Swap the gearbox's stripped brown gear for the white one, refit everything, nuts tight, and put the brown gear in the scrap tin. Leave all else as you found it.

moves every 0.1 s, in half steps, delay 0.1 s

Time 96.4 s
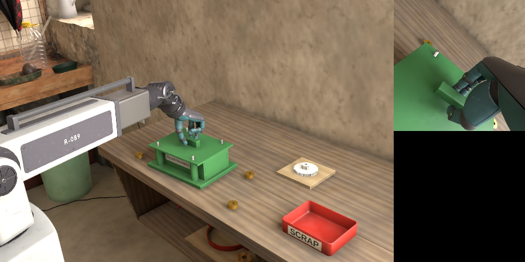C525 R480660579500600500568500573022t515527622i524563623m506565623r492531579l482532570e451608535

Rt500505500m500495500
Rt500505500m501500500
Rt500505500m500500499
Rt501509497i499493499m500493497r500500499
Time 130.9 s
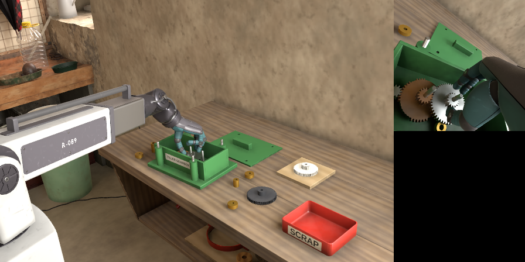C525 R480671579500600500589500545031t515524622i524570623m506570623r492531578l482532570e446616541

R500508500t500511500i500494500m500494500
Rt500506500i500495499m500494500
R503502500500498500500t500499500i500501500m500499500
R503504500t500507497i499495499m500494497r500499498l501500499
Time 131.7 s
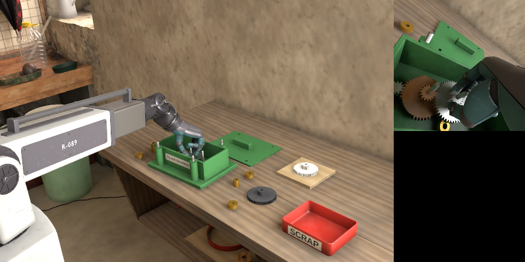C525 R480673579500600500589500546013t515534621i524562623m506561622r492531575l483531567e446618541

Ri498488497m500489496r500499496l501499496
Rr500499496l501499496
Rr500499496l501499496
hold
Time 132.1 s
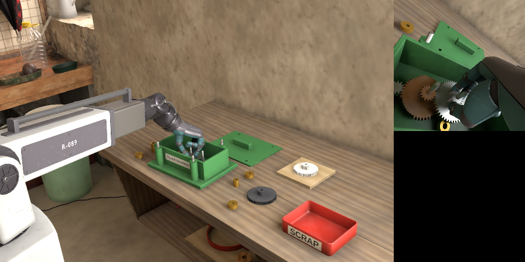C525 R480673579500600500589500546013t515534621i524562623m506561622r492529571l484530562e446618541

Rr500499496l500500497
R503498500
R503482500r500499496
R503462500
R501434498r500500497l500501499
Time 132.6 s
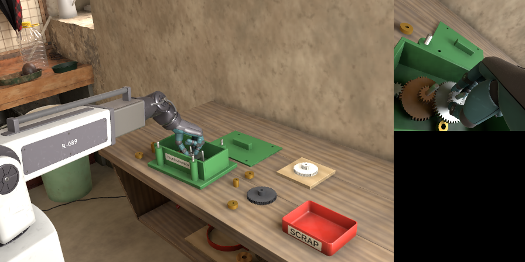C525 R480671579500600500589500546013t515533621i523562623m506561622r492528567l483530558e446617541

R500418503
R496422517
R488432539499498502500
R477458567t501521491r500501498
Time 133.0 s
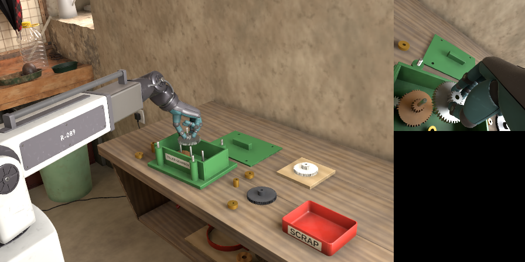C525 R479655581500600500589500546013t516534621i524562623m506561622r492528565l483531557e445605542

R469484589
R466502599
R464508601502498501500
R464510601
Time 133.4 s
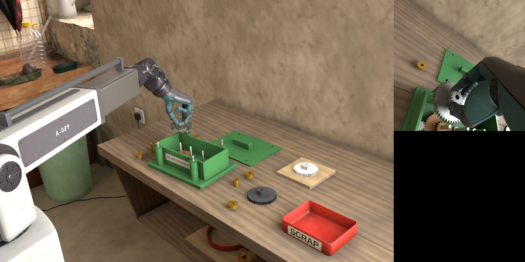C525 R472652601500600499589500546013t515534621i524562623m506561623r492529564l483531556e441600559

R467512598
R468526594501498498500
R470544585
R482568558502498501500
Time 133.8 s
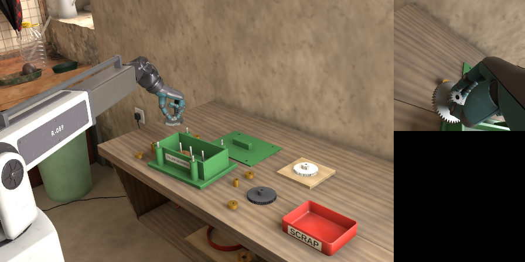C525 R464657622501600499588500548013t515534621i524562623m506561623r492529564l483531556e435604580

R490588533
R498584512
R499572502
R500548497
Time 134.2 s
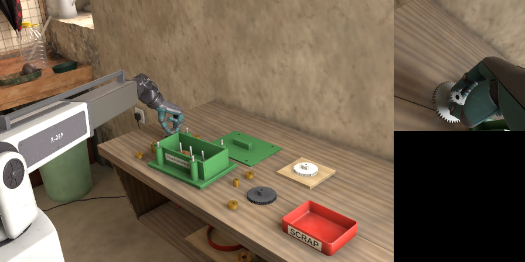C525 R462674629500600499588500548013t515534621i524562623m506561623r492529564l483531556e433619589

R501524498
hold
hold
R501500498t501516494i499490497m500492496
Rt500505498i500497499m500497499
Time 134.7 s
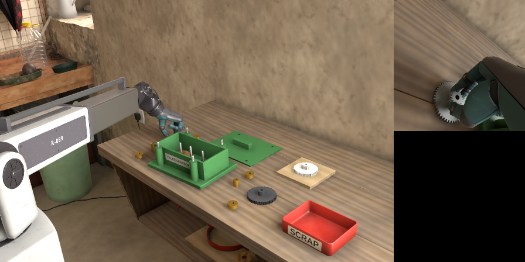C525 R461681629500600500588500548013t515534621i524562623m506561623r492529564l483531556e433626589

R501500498500498500500t500499500i500501500m500501500r500500499
Rr500500501
Ri499501500m500501500r499500500
R503496500t500499500i499501500m500501500r500500499
